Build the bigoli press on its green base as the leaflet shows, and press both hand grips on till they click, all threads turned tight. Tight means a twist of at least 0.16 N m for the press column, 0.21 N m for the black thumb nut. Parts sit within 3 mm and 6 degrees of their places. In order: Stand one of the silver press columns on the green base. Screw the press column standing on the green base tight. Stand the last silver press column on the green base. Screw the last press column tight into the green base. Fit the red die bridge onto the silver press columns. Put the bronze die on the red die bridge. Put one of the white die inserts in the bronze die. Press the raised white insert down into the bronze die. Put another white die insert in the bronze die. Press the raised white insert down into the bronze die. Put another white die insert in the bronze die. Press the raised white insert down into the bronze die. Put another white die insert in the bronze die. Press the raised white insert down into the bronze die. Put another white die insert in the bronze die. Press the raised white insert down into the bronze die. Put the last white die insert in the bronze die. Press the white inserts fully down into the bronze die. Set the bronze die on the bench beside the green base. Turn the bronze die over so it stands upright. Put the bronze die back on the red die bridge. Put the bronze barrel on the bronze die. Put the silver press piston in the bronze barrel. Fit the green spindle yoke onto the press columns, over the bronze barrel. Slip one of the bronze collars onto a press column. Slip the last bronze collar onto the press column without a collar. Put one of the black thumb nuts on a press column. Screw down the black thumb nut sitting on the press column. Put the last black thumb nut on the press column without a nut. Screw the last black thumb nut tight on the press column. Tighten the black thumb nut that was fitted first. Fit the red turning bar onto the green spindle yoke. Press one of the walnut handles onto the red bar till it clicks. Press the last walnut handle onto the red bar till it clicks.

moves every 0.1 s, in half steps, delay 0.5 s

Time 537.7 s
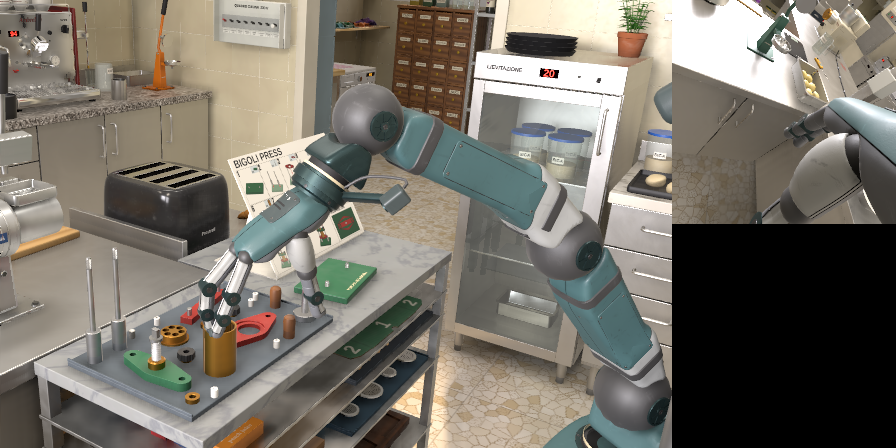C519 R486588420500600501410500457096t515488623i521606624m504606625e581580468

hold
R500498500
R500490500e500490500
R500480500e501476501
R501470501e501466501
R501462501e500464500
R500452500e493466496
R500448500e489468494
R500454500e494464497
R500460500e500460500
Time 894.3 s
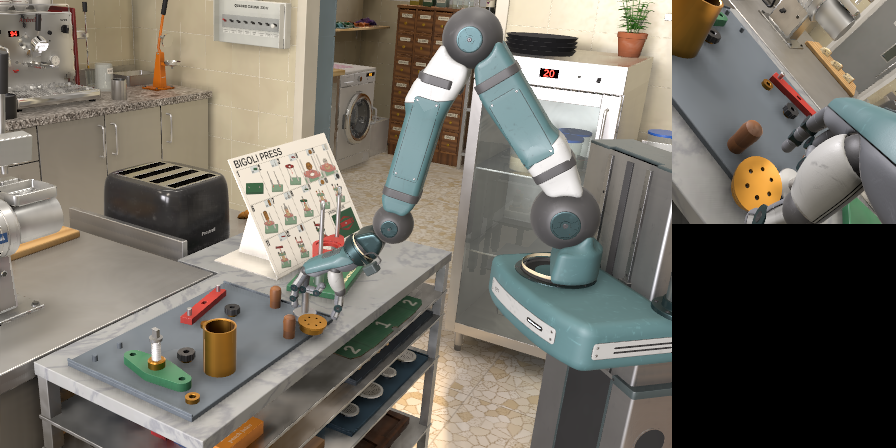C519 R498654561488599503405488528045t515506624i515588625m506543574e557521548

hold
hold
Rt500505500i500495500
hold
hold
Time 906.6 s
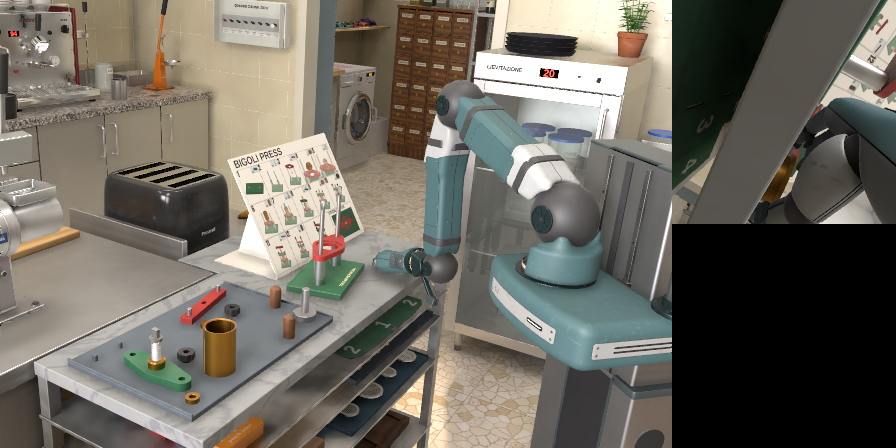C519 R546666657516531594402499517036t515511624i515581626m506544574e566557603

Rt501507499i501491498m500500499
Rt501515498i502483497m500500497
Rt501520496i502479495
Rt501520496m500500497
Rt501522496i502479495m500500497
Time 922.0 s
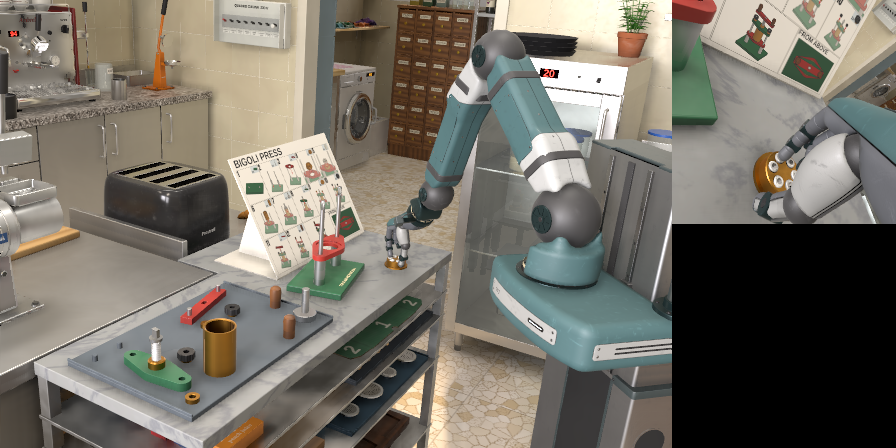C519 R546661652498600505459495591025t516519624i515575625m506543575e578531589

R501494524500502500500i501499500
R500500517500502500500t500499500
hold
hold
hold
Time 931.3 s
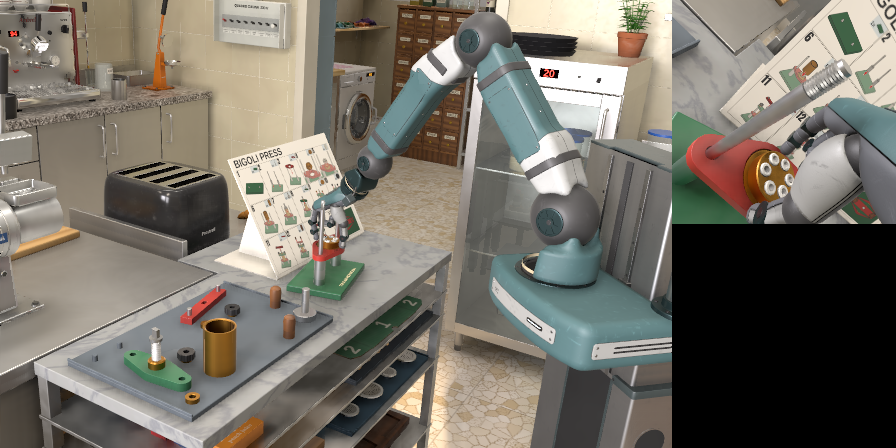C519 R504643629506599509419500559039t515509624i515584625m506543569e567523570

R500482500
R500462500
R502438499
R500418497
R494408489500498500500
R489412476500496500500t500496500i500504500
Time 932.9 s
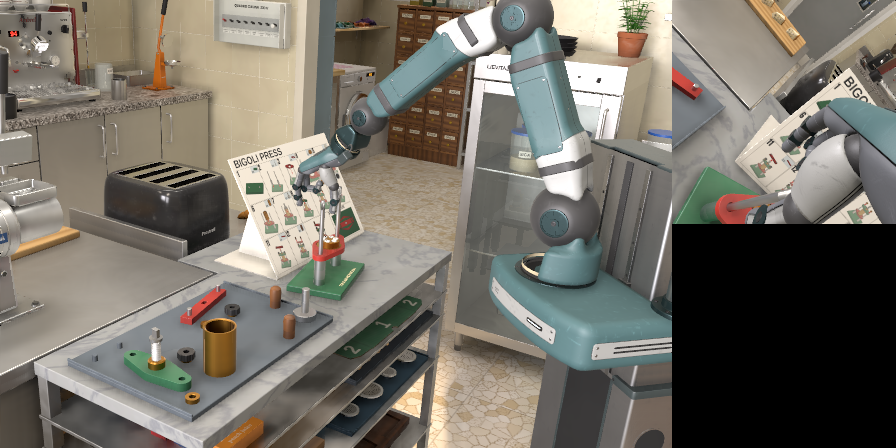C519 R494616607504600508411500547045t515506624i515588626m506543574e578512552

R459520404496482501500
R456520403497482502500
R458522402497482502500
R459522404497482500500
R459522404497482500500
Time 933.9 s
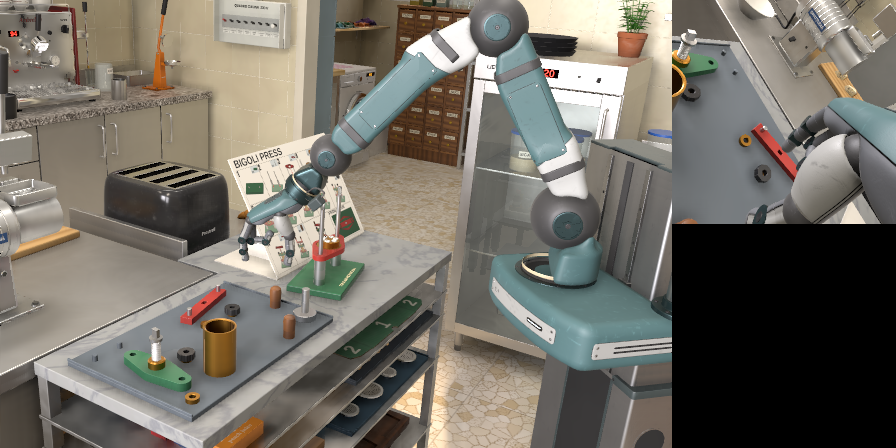C519 R473628557501600504401501514045t515506624i515588626m506543574e566515542

R469516424497488500500
R477514442498492501500
R488516467498496501500
R497518485
R499512496
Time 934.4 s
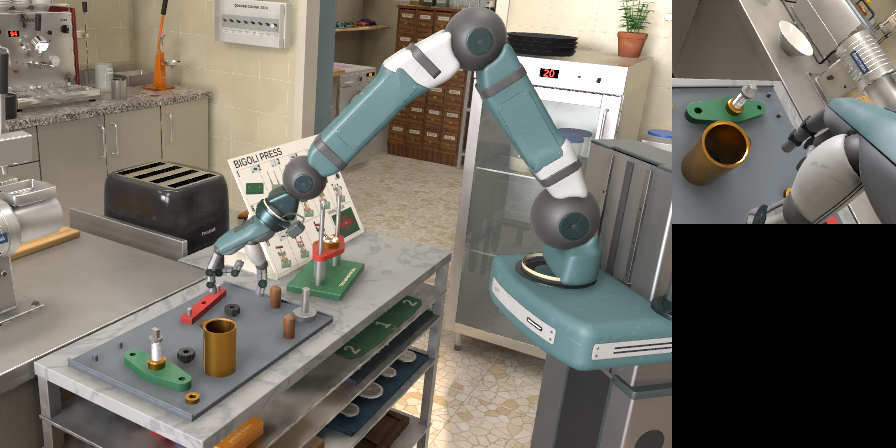C519 R462634531500600501400500499045t515506624i515588626m506543574e556520535

hold
hold
R502516499
R500534500
R499538498
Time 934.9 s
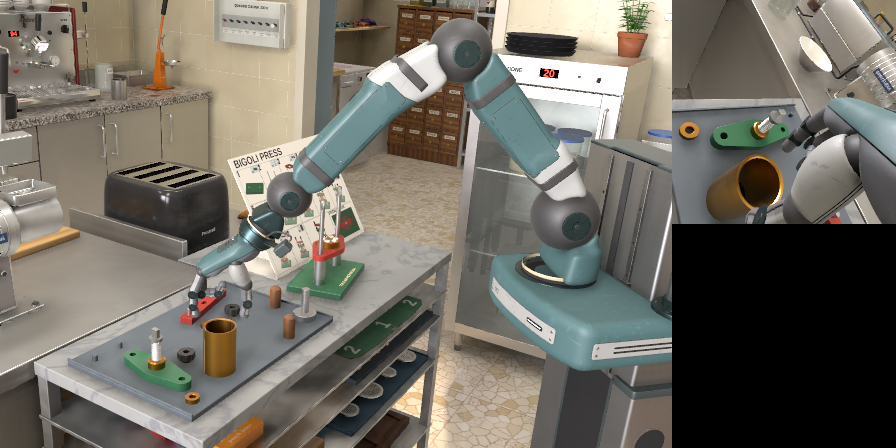C519 R458638521500600500400500493045t515506624i515588626m506543574e550525531

R500532500
R500518500
R500506500
hold
Rt500505500i500496500
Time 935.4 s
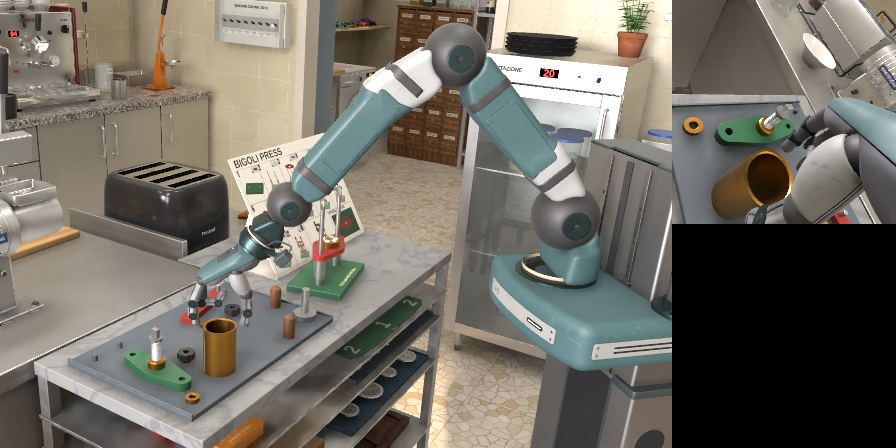C519 R458643521500600500400500494045t515506624i515588626m506543574e548527531

hold
Rt500505500i500495500
Rt500504500i500495500
Rt500504500i500495500
Ri500495500
hold
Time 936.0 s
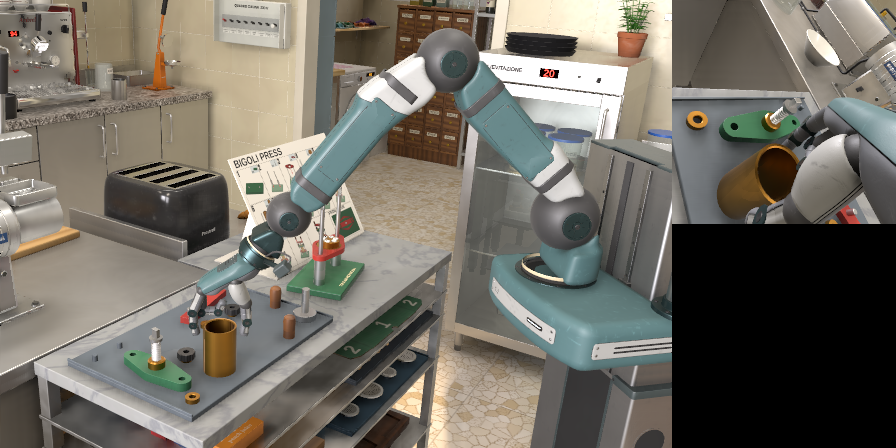C519 R458647521500600500400500493044t515507624i515587626m506543574e545529530

Rt501511499i501488499m500500498
Rt502519497i502481497m500500497
Rt502521497i502480496m500500497
Rt501522497i502478496m500500497
Rm500500497
Rm500500497
Rt502522496m500500497
hold
R501496502m500500497
R501484502
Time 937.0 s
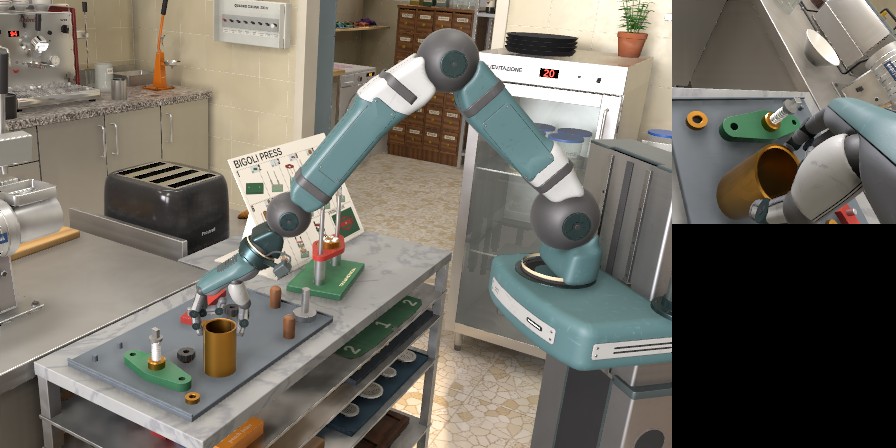C519 R458647521500600500400500493033t515513624i515579625m506544570e545529530

R502470506m500500497
R511460524500504500500
R520456547498510501500
R528452569498514501500t501522496m500501499
R534448580500516500500
R538444586500516500500
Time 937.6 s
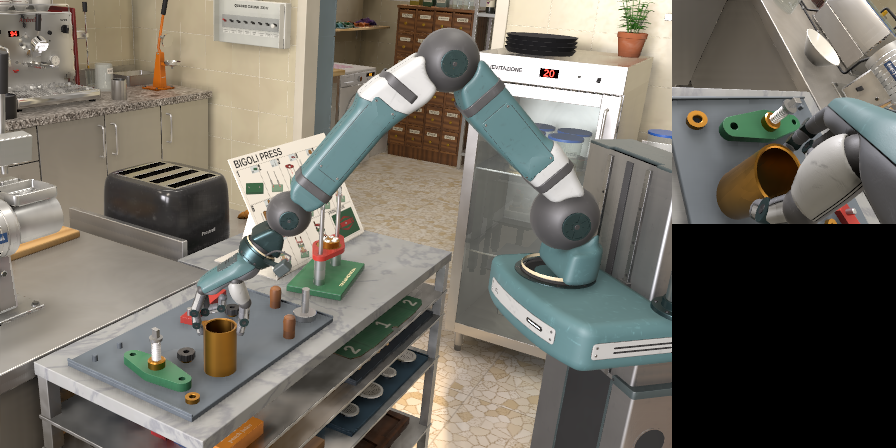C519 R458646521501600500400501494033t515514624i515580625m506544565e546528531

R538444589500518500500
R538444589502518499500
R536444590502518499500
R536444590500520500500
R539446590500520500500
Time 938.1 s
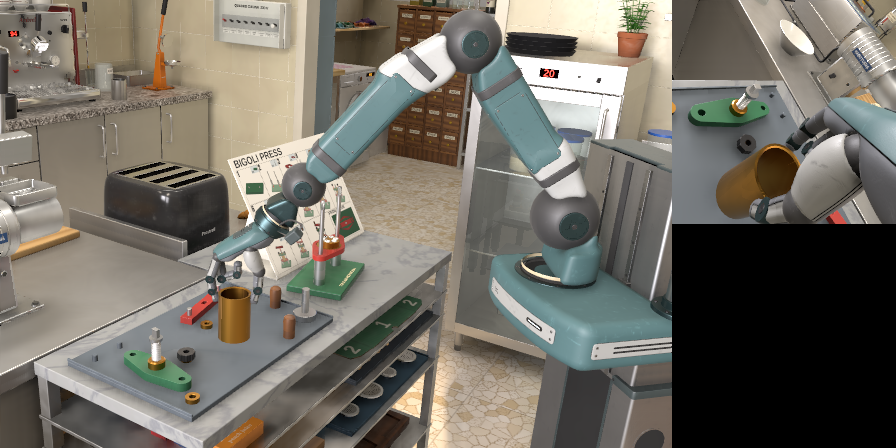C519 R463634534500600500400500503033t515514624i515580625m506544563e556521536

R538446592502520499500
R536444590502520499500
R536444590500520500500
R538444592500522500500
R539444593500522500500
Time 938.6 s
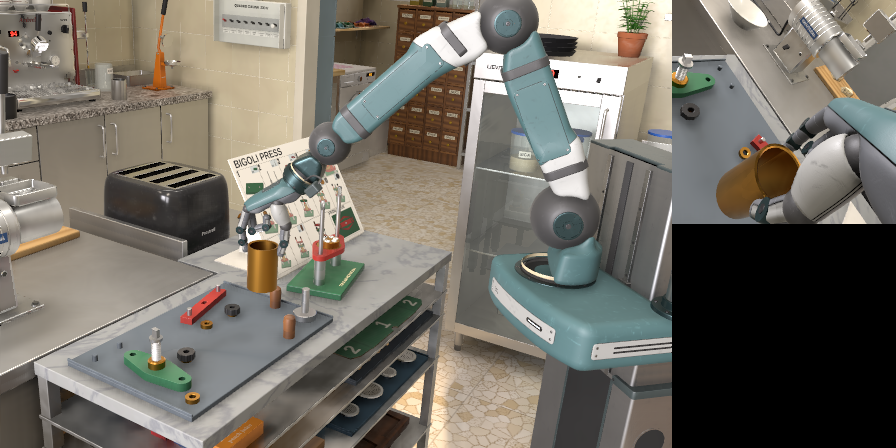C519 R473620558500600500402500521033t515514624i515580625m506545563e571513541

R539444590502520499500
R539444590502520499500
R539444590502520499500
R538444592500520500500
R540446592500520500500
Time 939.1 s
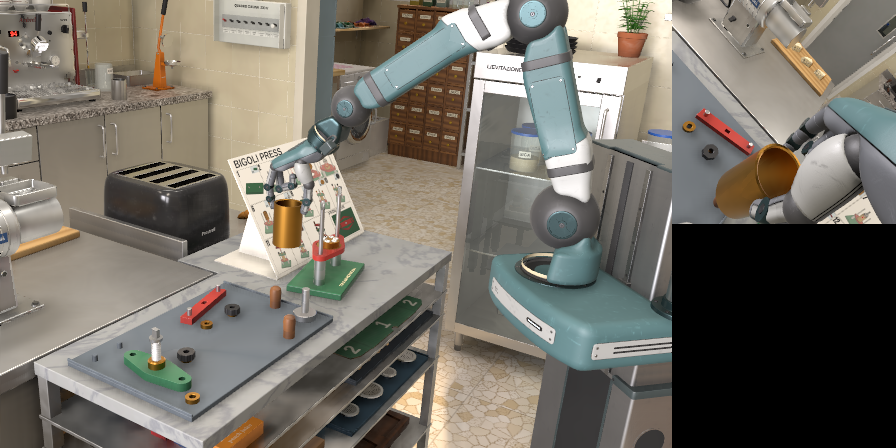C519 R483606581500600500408500540033t515514624i515580625m506545563e582509543

R540448592500520500500
R539456590502520499500
R536482580502516499500
R530516565503514500500
R520554545
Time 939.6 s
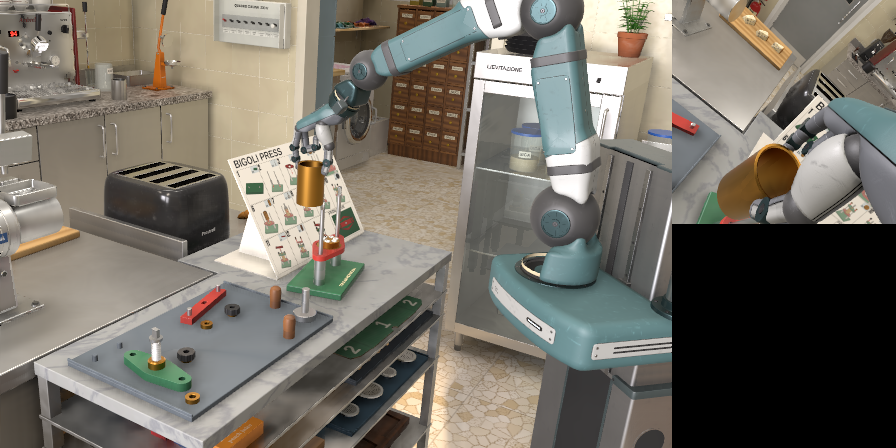C519 R493592604500600500417500556033t515514624i515580625m506545563e588508545

R512582526500504500500
R506594511500502500500
R502594503
R502590499
R502582499
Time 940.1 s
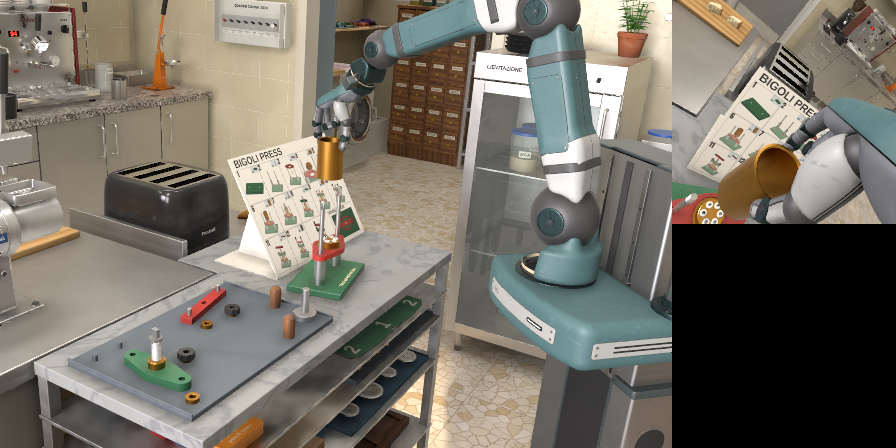C519 R502586626500600500428500569033t515514624i515580625m506545563e587509549

R502564499
R502538499
R502516499
hold
hold
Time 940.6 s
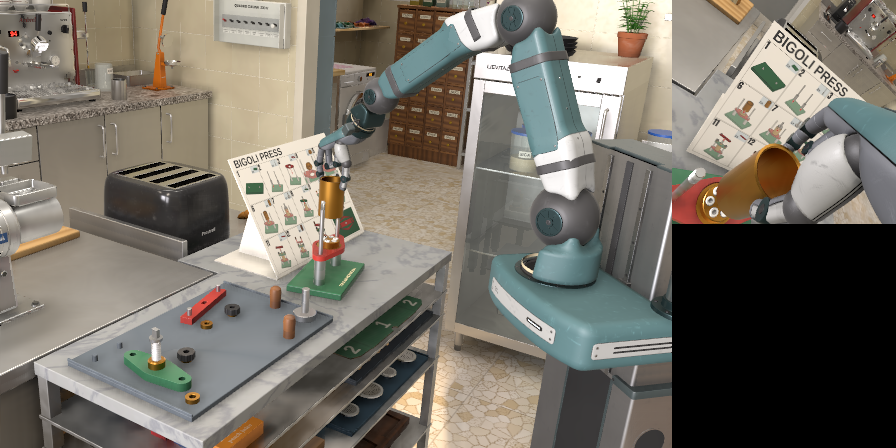C519 R504610629500600500429500571033t515514624i515580625m506545563e580513557

hold
R502504499
R503512500
R503514500
R500514500
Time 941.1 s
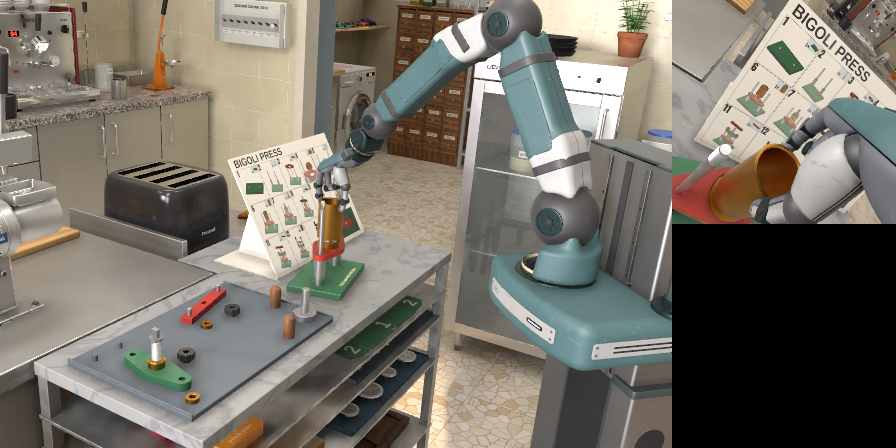C519 R504621629500600500429500571033t515514624i515580625m506545563e577515561

R500514500
R500514500
R502508499
hold
hold
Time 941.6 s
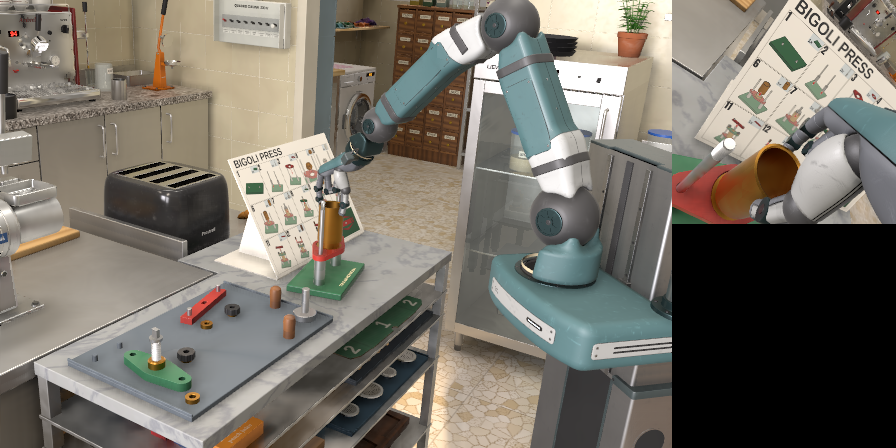C519 R504623629500600500429500571033t515514624i515580625m506545563e576516562

hold
R500502500t500516498i501483498
Rt500506500i500494500
Rt500499500i500501500
Rt500497500i500503500
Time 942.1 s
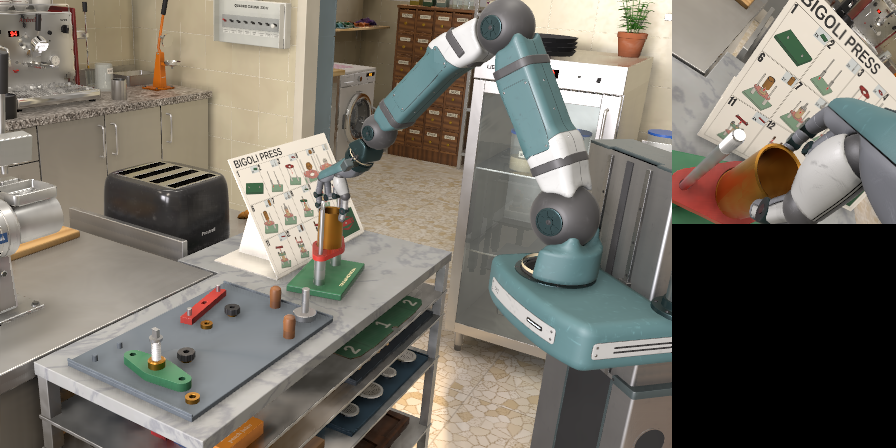C519 R504627629500600500429500571033t515514624i515580625m506545563e574517563

Rt500495500i500505500
Rt500491500i500508500m500499505
Rt500494500i500506500m500498507
Ri500502500m500498507
Rm500500506
Rm500501505
Rt500501500
hold
